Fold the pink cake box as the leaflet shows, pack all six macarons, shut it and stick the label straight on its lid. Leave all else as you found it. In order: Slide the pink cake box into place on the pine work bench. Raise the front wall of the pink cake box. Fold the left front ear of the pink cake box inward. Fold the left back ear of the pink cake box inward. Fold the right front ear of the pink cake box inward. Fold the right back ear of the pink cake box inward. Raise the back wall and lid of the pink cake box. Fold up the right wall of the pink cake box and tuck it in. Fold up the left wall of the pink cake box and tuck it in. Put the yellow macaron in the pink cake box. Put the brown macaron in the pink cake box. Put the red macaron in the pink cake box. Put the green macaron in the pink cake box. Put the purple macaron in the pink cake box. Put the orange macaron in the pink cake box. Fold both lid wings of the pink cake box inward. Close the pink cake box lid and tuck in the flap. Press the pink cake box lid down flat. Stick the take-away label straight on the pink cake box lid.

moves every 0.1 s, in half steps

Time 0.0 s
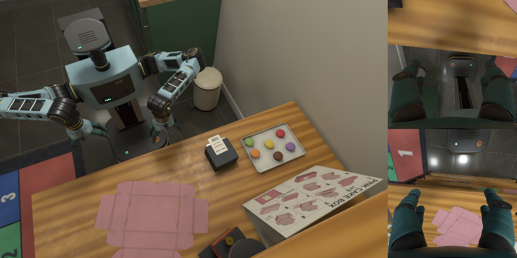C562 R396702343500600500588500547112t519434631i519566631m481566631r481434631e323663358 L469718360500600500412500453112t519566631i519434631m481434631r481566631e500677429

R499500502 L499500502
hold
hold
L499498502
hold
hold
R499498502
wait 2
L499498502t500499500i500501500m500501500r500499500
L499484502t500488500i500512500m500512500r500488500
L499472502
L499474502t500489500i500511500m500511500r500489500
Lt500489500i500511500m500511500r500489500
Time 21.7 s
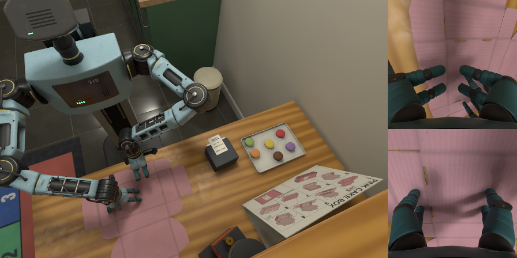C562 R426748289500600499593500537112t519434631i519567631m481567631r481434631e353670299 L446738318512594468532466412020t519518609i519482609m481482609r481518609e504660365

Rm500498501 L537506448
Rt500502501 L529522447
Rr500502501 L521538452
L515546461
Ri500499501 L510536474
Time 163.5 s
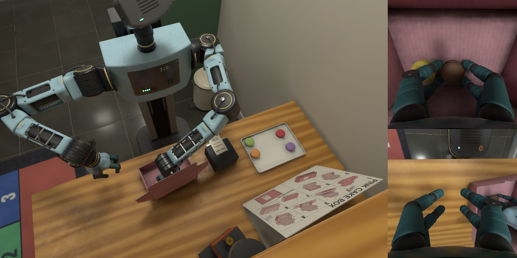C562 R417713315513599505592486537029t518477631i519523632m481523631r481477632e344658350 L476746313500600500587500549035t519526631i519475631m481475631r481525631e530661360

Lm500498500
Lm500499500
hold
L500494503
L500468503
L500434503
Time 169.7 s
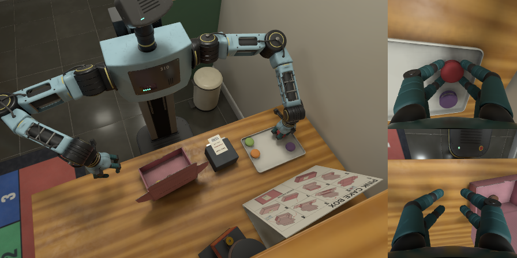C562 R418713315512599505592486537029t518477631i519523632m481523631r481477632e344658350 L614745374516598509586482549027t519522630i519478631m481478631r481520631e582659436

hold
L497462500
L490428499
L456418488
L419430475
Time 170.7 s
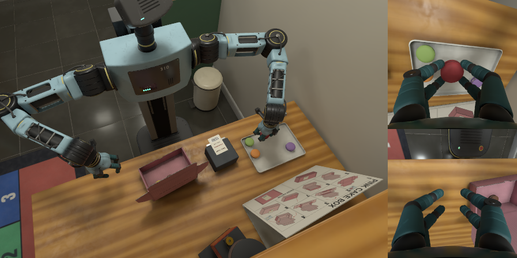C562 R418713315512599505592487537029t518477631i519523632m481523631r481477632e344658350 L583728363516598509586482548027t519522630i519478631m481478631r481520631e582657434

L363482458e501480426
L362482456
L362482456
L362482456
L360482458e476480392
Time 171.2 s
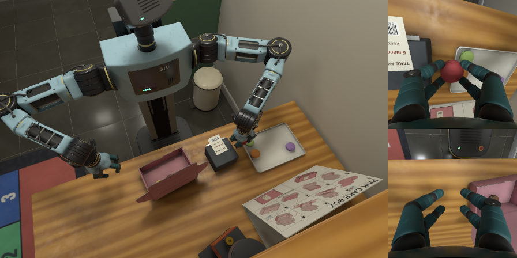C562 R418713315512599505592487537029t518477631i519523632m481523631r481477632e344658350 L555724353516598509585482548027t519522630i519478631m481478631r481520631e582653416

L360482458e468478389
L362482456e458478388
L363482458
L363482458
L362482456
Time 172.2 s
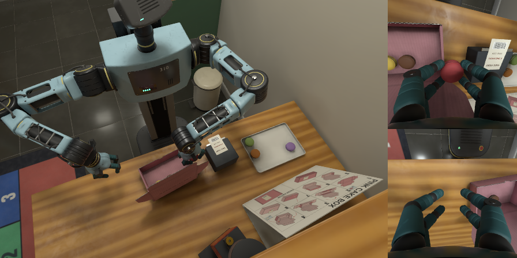C562 R417713315512599505592487537029t518477631i519523632m481523631r481477632e344658350 L499719330516598510585481548027t519522630i519478631m481478631r481520631e553649371

L409550424
L431576436
L458602460
L481612482e457560484
L494602494e477550495
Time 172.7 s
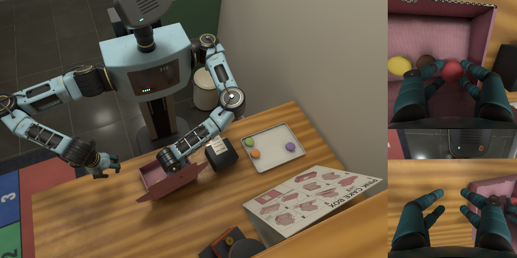C562 R417713315513599505592486537029t518477631i519523632m481523631r481477632e344658350 L487737320516598510585481548027t519522630i519478631m481478631r481520631e536660361

L500578500e487538499
L500546503e490524499
hold
hold
hold
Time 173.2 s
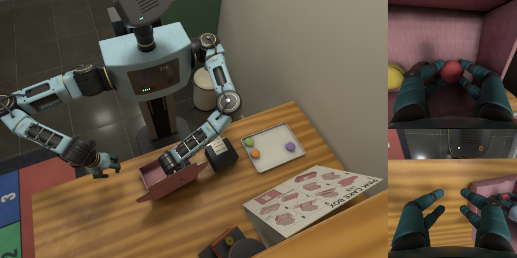C562 R417713315513599505592486537029t518477631i519523632m481523631r481477632e344657350 L487745320515598509586482548027t519522630i519478631m481478631r481520631e534665361

hold
L501500501
hold
hold
L503500503
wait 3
Lt500498499i500504499m500504499r500496499
Lt500499500i500499500m500499500r500501500
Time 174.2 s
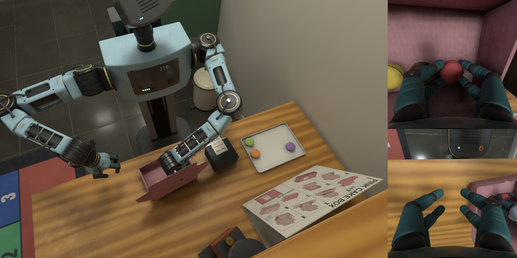C562 R417713315513599505592486537029t518477631i519523632m481523631r481477632e344657350 L487745320515598509586482548028t519522630i519478631m481478631r481521631e534665361

Lt500502500i500498500m500498500r500502500
Lt500504500i500496500m500496500r500504500
Lr500503500
hold
Lt500500501
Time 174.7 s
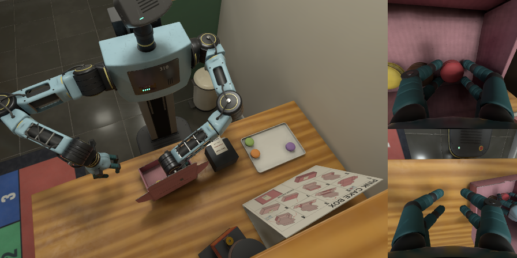C562 R417713315513599505592486537029t518477631i519523632m481523631r481477632e344657350 L487746320515598509586482549036t519526630i519474631m481475631r481525631e534665361

Lt500499500
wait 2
L501482501
L501450501
L503412503t500501500i500499500r500502500
L503384506m500499500
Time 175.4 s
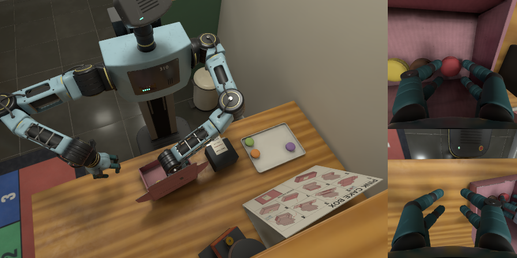C562 R417713315513599505592486537029t518477631i519523632m481523631r481477632e344657350 L488739319515598508586483549035t519525630i519474631m481474631r481525631e536661361

L519388524499502504500t500502501e543436516
L546416553497506509500e584448539
L577452576496508513500t500503500i500498500m500497500r500503500e613464561
L598482588495508514500
L611500587495508517500i500498500
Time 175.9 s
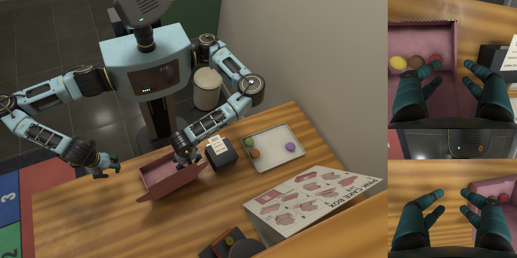C562 R417713315513599505592486537029t518477631i519523632m481523631r481477632e344658350 L498723330509599504588490546040t519528631i519472631m481472631r481528631e554651371

L621506576496508516500
L627506566496506513500
L633504561497506511500e592504635
L634504556497506511500
L636504555497506511500
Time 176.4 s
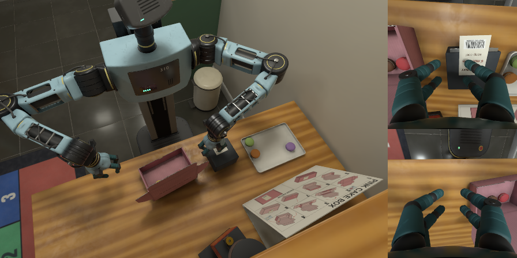C562 R418713315513599505592486537029t518477631i519523632m481523631r481477632e344658350 L524724343499600500591501541042t519529631i519471631m481471631r481529631e577653398

L636504552497506511500
L637504553496506510500
L637504553496506510500
L636504555496506510500
L637504553496508510500
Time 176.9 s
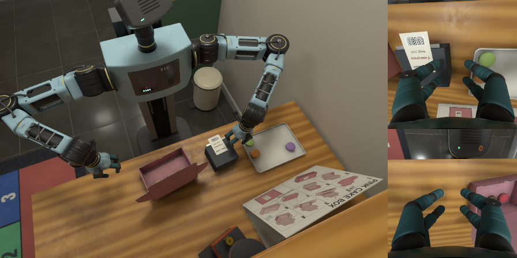C562 R418713315513599505592486537029t518477631i519523632m481523631r481477632e344658350 L553724354489599496592511537042t519529631i519471631m481471631r481529631e583657428

L637504553496508510500
L613504544496506507500
L569502530
hold
L509500505500500500500
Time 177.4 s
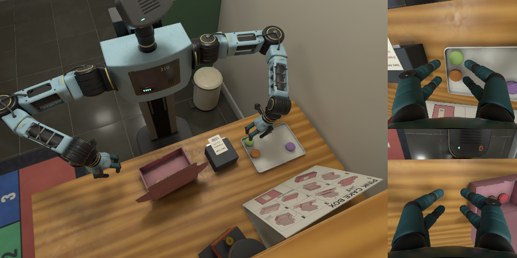C562 R418713315512599505592486537029t518477631i519523632m481523631r481477632e344658350 L573725362484598494593517532042t519529631i519471631m481471631r481529631e581659441

hold
hold
L499534501
L497566500e504502482
L497586500501500499500e505502474
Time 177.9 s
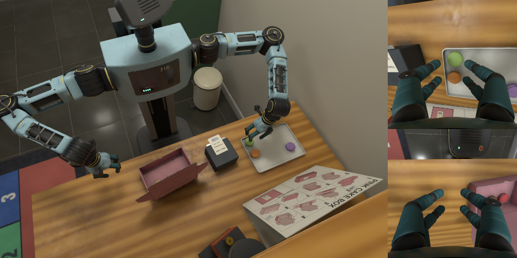C562 R418713315513599505592486537029t518477631i519523632m481523631r481477632e344658350 L573730362483598494593518533042t519529631i519471631m481471631r481529631e581660440

L499586501
L499572501
L499554504
L500530503
L500514503
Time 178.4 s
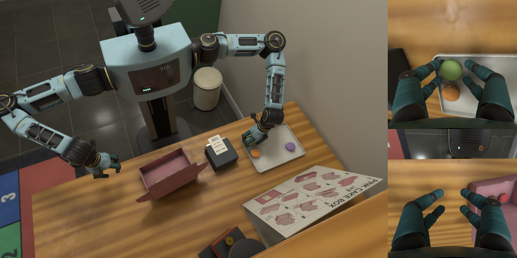C562 R418713315512599505592486537029t518477631i519523632m481523631r481477632e344658350 L573744362484599495593517533042t519529631i519471631m481471631r481529631e582661436

L499504501
Lt500496500i500505500m500504500r500495500
hold
Lt500496500i500505500m500504500r500494500
Lt500496500i500505500m500504500r500494500
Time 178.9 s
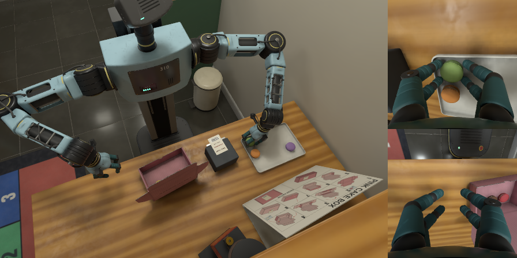C562 R418713315512599505592486537029t518477631i519523632m481523631r481477632e344658350 L573745362484599495593517533034t519525631i519475631m481474631r481525631e582661436

Lt500496500i500505500m500504500r500494500
Lt500496500i500502500m500504500r500499499
Lt500496500i500499500m500499500r500500499
Lt500499500
Lt500498499i500507498m500505499r500492498
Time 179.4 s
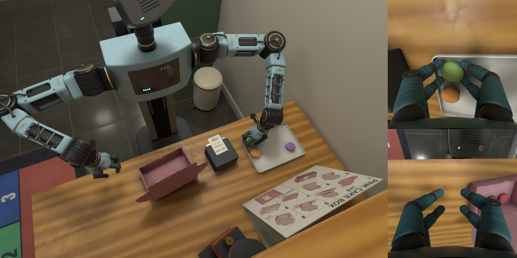C562 R418713315512599505592486537029t518477631i519523632m481523631r481477632e344657350 L573745362484599495593517533028t519521631i519476631m481475631r481523631e582661436

Li500509498m500508499
hold
Lm500505499
Lt500497500i500506499
Lr500493499
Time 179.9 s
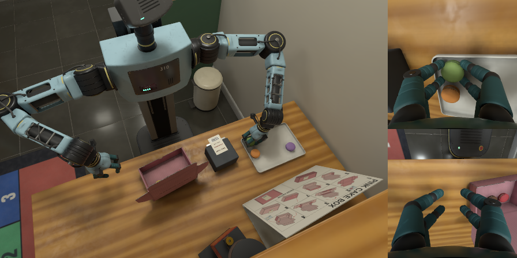C562 R418713315512599505592486537029t518477631i519523632m481523631r481477632e344657350 L573745362484599495593517533026t519521631i519479631m481478631r481522631e582661436

hold
Li500506498m500505498
Li500507498
Lm500506498r500492498
Lt499497499
L496500502
hold
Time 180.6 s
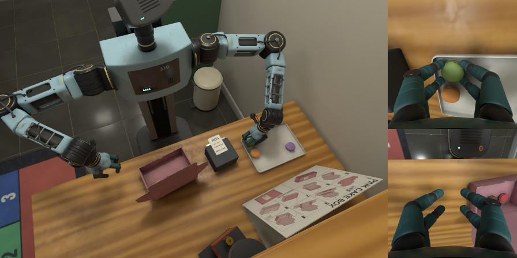C562 R418713315512599505592486537029t518477631i519523632m481523631r481477632e344657350 L573745362484599495593517533026t519521631i519479631m481478630r481521631e582661436

hold
Li500507498
Lt500496499
Li500508498m500507499r500491498
hold
L499480501r500491497
L499446501
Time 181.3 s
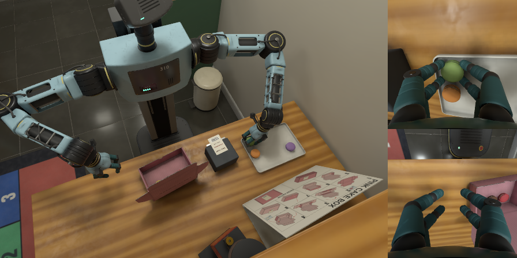C562 R418713315512599505592486537029t518477631i519523632m481523631r481477632e344658350 L573743362484599495593517533025t519520631i519479631m481478631r481521631e582661436

L477420498500498500500
L442414491500496500500
L406428485500492500500
L384442480500492500500
Re503500497 L372454477501490501500e505484452
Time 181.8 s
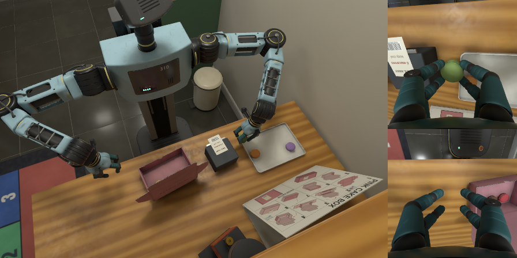C562 R418713315512599505592486537029t518477631i519523632m481523631r481477632e344657350 L557728359485599494592516537025t519520631i519479631m481478631r481521631e582659437

L367458478500490503500
L365460479499490501500
L364462478499490501500
L364464475499490501500
L364470469500492503500e480472382
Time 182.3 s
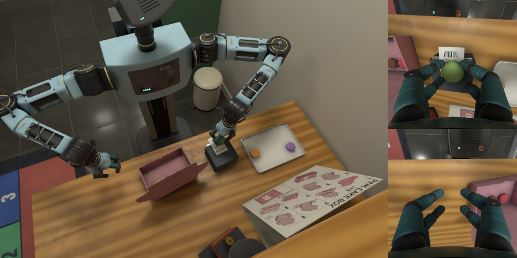C562 R418713315512599505592487537029t518477631i519523632m481523631r481477632e344658350 L529720353486599493589516544025t519520631i519479631m481478631r481521631e582655420

L366480461500494503500
L369492452500496503500
L370500445499496501500
L371506441
L371508441499498501500e417498376
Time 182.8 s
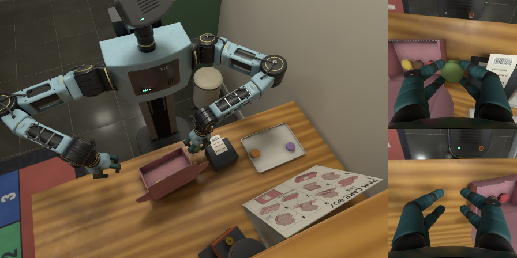C562 R418713315512599505592487537029t518477631i519523632m481523631r481477632e344658350 L501719342486599493587516546025t519520631i519479631m481478631r481521631e573652391

L371508438497498503500e408500387
L371510438497498503500e397504396
L373510439497498503500e393510409
L374510438e386516419
L374510438497498503500e381514431
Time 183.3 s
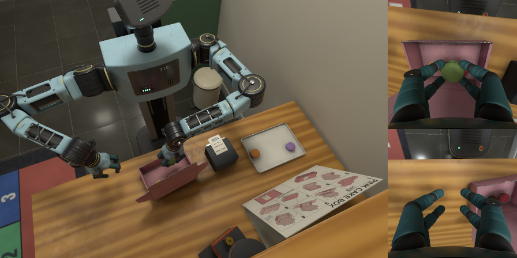C562 R417713315512599505592487537029t518477631i519523632m481523631r481477632e344658350 L475721327486599493587516547025t519520631i519479631m481478631r481521631e551652369

L383524443497498503500
L401550453
L430580466
L461604482
L486604495
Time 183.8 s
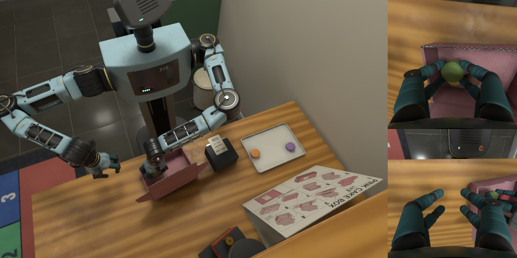C562 R417713315513599505592486537029t518477631i519523632m481523631r481477632e344658350 L458736319486599493586516548025t519520631i519479631m481478631r481521631e531661360

L497586500
L501558501497498500500
L500530503
L500512503
hold
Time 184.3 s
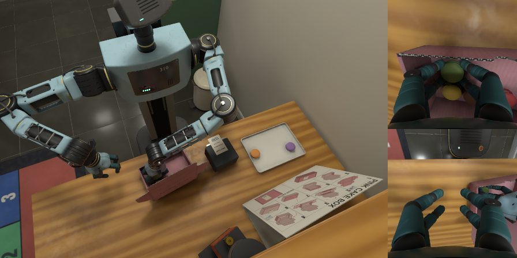C562 R417713315513599505592486537029t518477631i519523632m481523631r481477632e344658350 L458745319486599492586517549025t519520631i519479631m481478631r481521631e529667360

hold
Lt500497499i500506498m500506498r500494498
Lt500499500i500502500m500502500r500498500
Lt500501500i500499500m500499500r500501500
Lt500503500i500497500m500497500r500503500
Lt500505500i500495500m500495500r500505500
hold
Lm500498500
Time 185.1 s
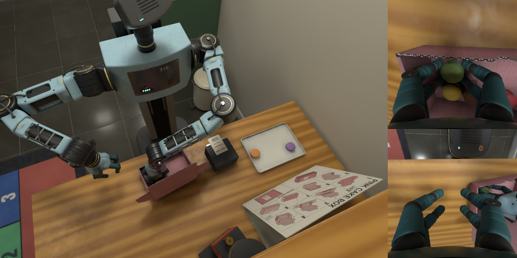C562 R417713315513599505592486537029t518477631i519523632m481523631r481477632e344658350 L458746319485599492586517549035t519525631i519474631m481473631r481525631e529668360

Lt500502500
hold
hold
L500494503e500490500
L500466503e506478500
L501432501e511462500
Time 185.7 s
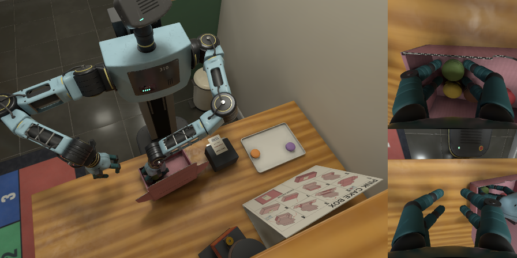C562 R417713315513599505592486537029t518477631i519523632m481523631r481477632e344658350 L458742319485599492586517549038t519527631i519473631m481473631r481527631e529666360

L504396504e518448501
Re501500499 L513378507e524440504
L541390517501500499500e550444514
L577416529e573454525
L607448541503500497500e599466542
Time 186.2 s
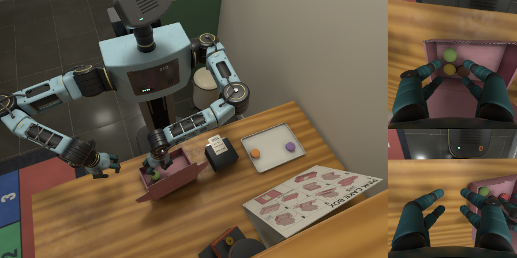C562 R417713315513599505592486537029t518477631i519523632m481523631r481477632e344658350 L466721322486599491586517549038t519527631i519473631m481473631r481527631e538655362

L626470548504500496500e604474553
L633482552504500496500
L636488552506500494500t500502500i500498500m500498500r500502500
L637492551
L637496548506500494500r500502500e588492587
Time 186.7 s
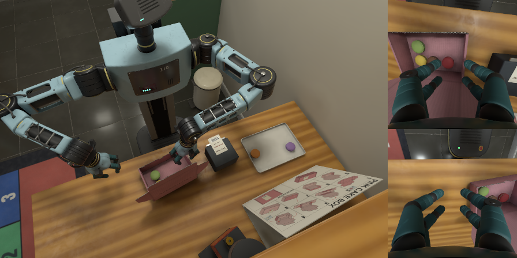C562 R417713315513599505592486537029t518477631i519523632m481523631r481477632e344658350 L494718332488599493586514549040t519529631i519472631m481472631r481528631e561651377

L640500542
L641502535504500496500
L642506531504500496500
L642508528504500493500
L643510526e543508594
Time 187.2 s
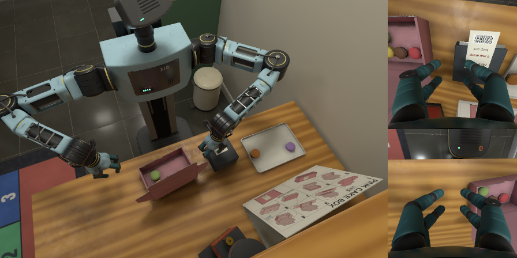C562 R418713315513599505592486537029t518477631i519523632m481523631r481477632e344658350 L523718339491599495587511549041t519529631i519471631m481471631r481529631e576652398

L643510526503500494500e535506591
L643510526503500494500
L643508526503500494500
L643510526
L643510526504500496500
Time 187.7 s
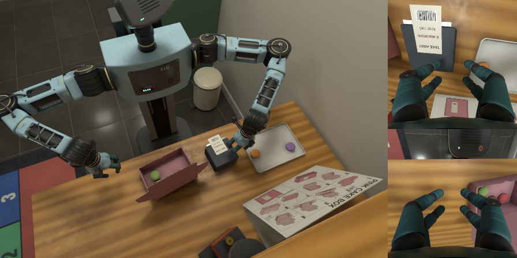C562 R418713315513599505592486537029t518477631i519523632m481523631r481477632e344658350 L554720344493600496587508549041t519529631i519471631m481471631r481529631e582654417

L642510525504500493500
L642510525
L642510525503498494500e501500528
L643508526503498494500
L643508526503500494500
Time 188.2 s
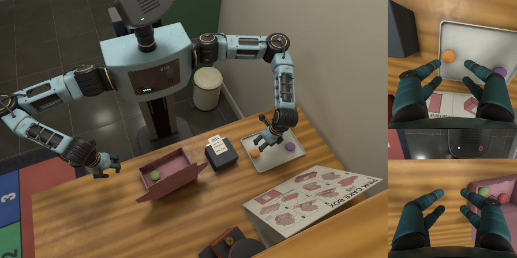C562 R418713315513599505592486537029t518477631i519523632m481523631r481477632e344658350 L584722349496600498587505549041t519529631i519471631m481471631r481529631e583655425

L643508526503500494500
L643510526503500494500
L643508526503500494500
L642510525501500493500
L635508524501500493500
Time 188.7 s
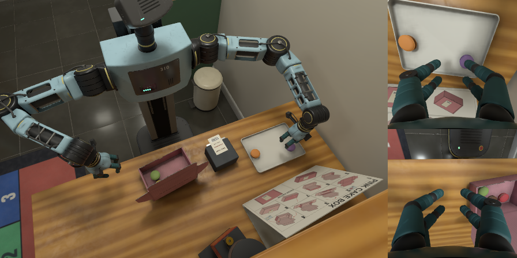C562 R418713315513599505592486537029t518477631i519523632m481523631r481477632e344658350 L614724354498600499587502549041t519529631i519471631m481471631r481529631e583657424

L595506519
hold
hold
hold
hold
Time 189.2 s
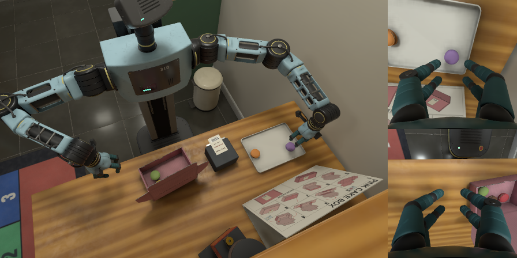C562 R418713315512599505592486537029t518477631i519523632m481523631r481477632e344658350 L623724356500600500587500549041t519529631i519471631m481471631r481529631e582658420

hold
L501534501501500499500e500504492
L500568503e497512483
L500588503
L502588504
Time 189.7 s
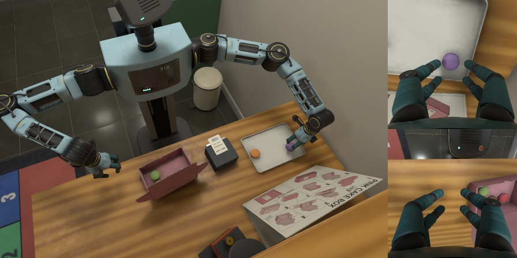C562 R418713315512599505592486537029t518477631i519523632m481523631r481477632e344658350 L623735356500600501587500549041t519529631i519471631m481471631r481529631e582659417

L500572503
L499554504
L497532503
hold
hold
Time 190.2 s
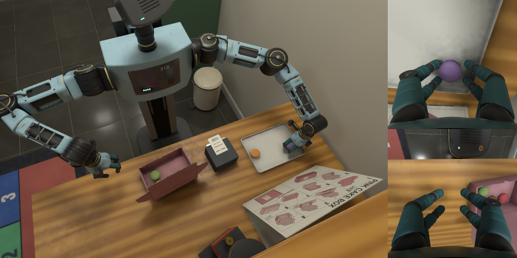C562 R418713315512599505592486537029t518477631i519523632m481523631r481477632e344658350 L624745356500600501587500549041t519529631i519471631m481471631r481529631e582663415

Lt500495500i500505500m500505500r500495500
hold
Lt500495500i500506500m500505500r500495500
Lt500496500i500506500m500505500r500495500
Lt500496500i500506500m500505500r500495500
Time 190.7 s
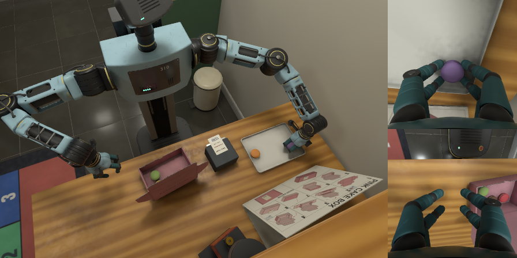C562 R418713315512599505592486537029t518477631i519523632m481523631r481477632e344658350 L623745356500600501587500549029t519523631i519478631m481477631r481523631e582663415

Lt500496500i500501500m500505500r500498500
Lt500499500i500504499m500504499r500496499
Lt500496498i500510496m500508497r500491497
Li500510497
hold
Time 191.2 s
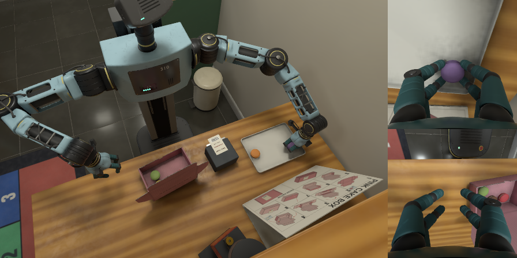C562 R418713315512599505592486537029t518477631i519523632m481523631r481477632e344658350 L624745356500600501587500549025t519521630i519480631m481480630r481521631e582663415

Li500507498
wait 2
L499462501
L492430500
L458418498
L418430496
